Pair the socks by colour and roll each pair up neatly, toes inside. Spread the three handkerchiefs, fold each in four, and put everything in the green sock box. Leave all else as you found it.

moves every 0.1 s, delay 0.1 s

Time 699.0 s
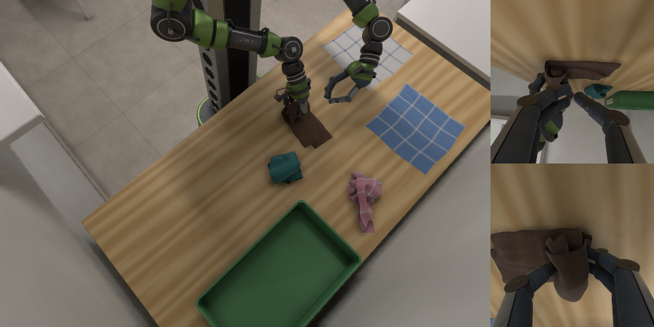C571 R547737385506599490447512584020t500482643i512520645m488519645e456648402 L576720388431561461549500413004t500511646i512490647m488490647e555651485

Rt500508498i500492498m500491498
Rt500504500i500495500m500494499
R499500501t500502500i500497500m500497499
R499500502t500501501i500498500m500498500
Rt500500501i500499500m500499500
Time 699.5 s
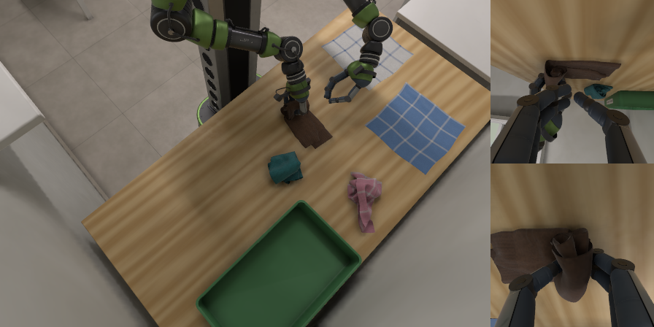C571 R547737386506599490447512584012t500486643i512516645m488516645e456648402 L576720388431561461549500413004t500511646i512490647m488490647e555651485

Rt500499501i500500501
R499500501m500499500
Rt500499500
Ri500500499
R499500501t500499501i500501500m500499500
hold
hold
Rm500500501
hold
hold
Ri500499500
Rm500499499
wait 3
R500499500i500501500
R501498499t500492501i500508501m500508501
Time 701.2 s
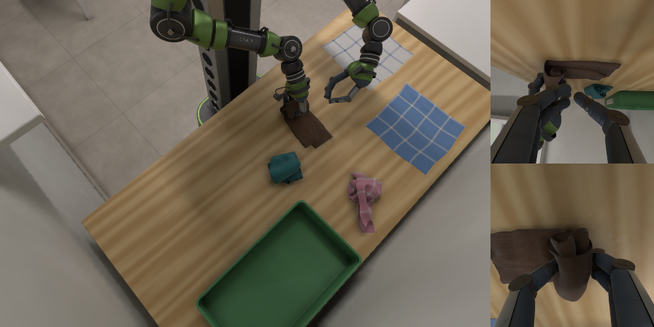C571 R547737386506599490447512584018t500482646i512518646m488517646e456648402 L576720388431561461549500413004t500511646i512490647m488490647e555651485

R502498497t500479501i500521501m500521501
R503498496t500472500i500527500m500527500
R503498496t500478499m500523499
R503498496i500512499m500513499
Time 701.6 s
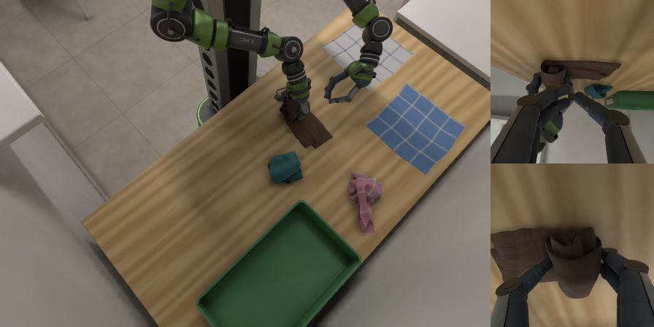C571 R548737385506599490447512584068t500457646i512542647m488541647e456648403 L576720388431561461549500413004t500511646i512490647m488490647e555651485

R503498495
R503497495
R503497494
R503496494
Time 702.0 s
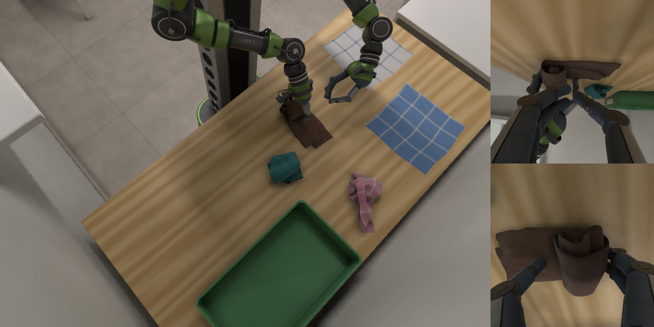C571 R549736383507599490447512584077t500452646i512546647m488546647e457648403 L576720388431561461549500413004t500511646i512490647m488490647e555651485

R503496494
R504496494
R504496493
R505496493
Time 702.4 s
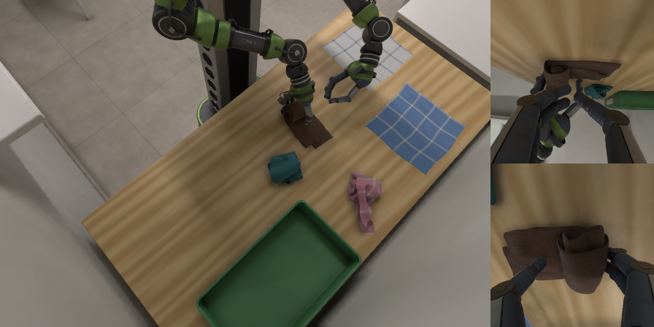C571 R550735381506599490447512584077t500452646i512546647m488546647e458648404 L576720388431561461549500413004t500511646i512490647m488490647e555651485

R505496492
R505495492
R505495492
R505495492
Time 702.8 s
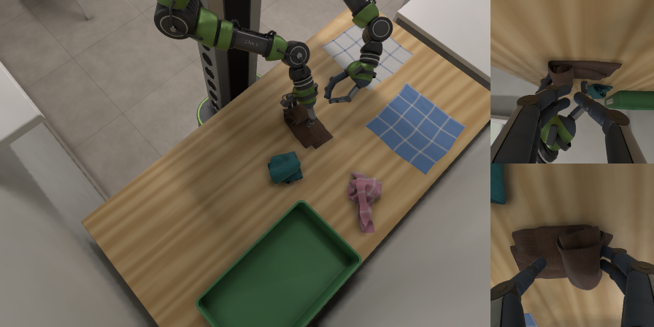C571 R552733378506599490447512584077t500452646i512547647m488547647e459649405 L576720388431561461549500413004t500511646i512490647m488490647e555651485

R505495492
R505495492
R505495493
R504496493
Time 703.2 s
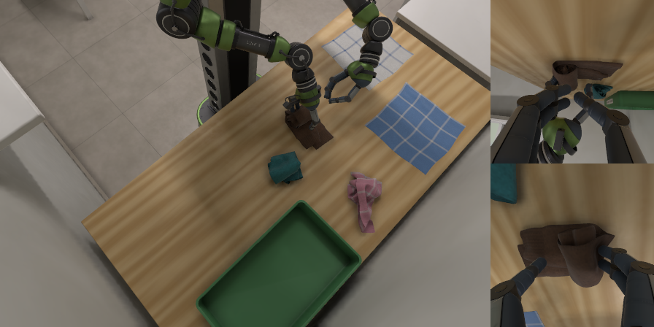C571 R554732375506599490447512584077t500452646i512547647m488547647e461649406 L576720388431561461549500413004t500511646i512490647m488490647e555651485

R504496493
R504496493
R504496493
R504497493
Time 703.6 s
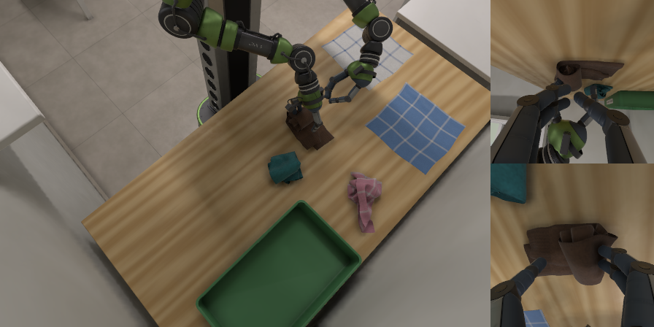C571 R555731373506599490447512584077t500452646i512547647m488547647e462649406 L576720388431561461549500413004t500511646i512490647m488490647e555651485

R504497493
R504497493
R503498495
hold
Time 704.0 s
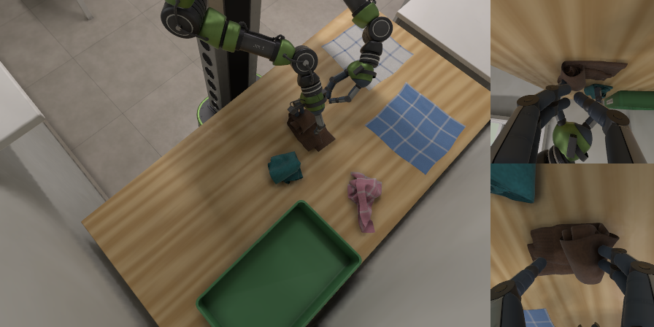C571 R557730370506599490447512584077t500452646i512547647m488547647e464650407 L576720388431561461549500413004t500511646i512490647m488490647e555651485

hold
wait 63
R499499504500498499500t500496500i500504500m500504500 L502500494
R498500508500495499500 L505500487500501499500
R496500510 L509501477501501499500
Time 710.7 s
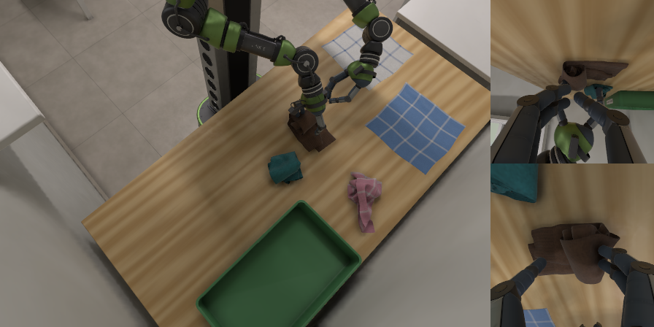C571 R557730370507599490446512583081t500450646i512548647m488548647e463649407 L576720387431561461549500413004t500511646i512490647m488490647e556651484

R495502510500497500500 L511503470501500498500
R495504509 L511505463502500498500
R495506509 L509507459502500497500
R495508508 L506508457501500496500
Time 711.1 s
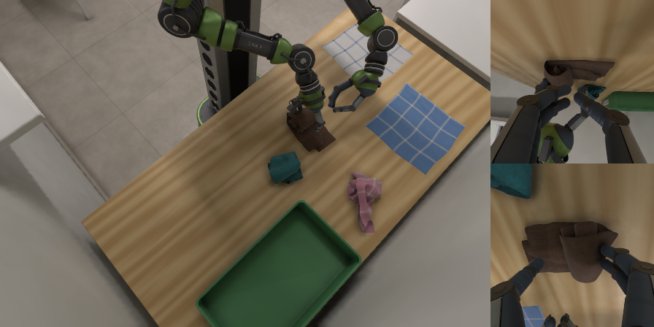C571 R556730373508599490443513581085t500448646i512550647m488550647e462649407 L579722378432563462549500413004t500511646i512490647m488490647e561651478

R496509506 L502511458501499496500
R497510504 L498515460502499495500
R498510503 L495520463503500495500
R499509501 L492524468
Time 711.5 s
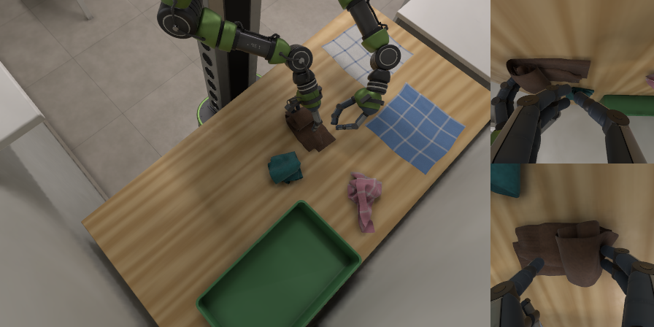C571 R555734375507599490443512581085t500448646i512550647m488550647e461649406 L580726362435567464549500413004t500511646i512490647m488490647e570649462

R500508500 L491527475
R500506500 L492526485
L494522493500499499500
L497513498
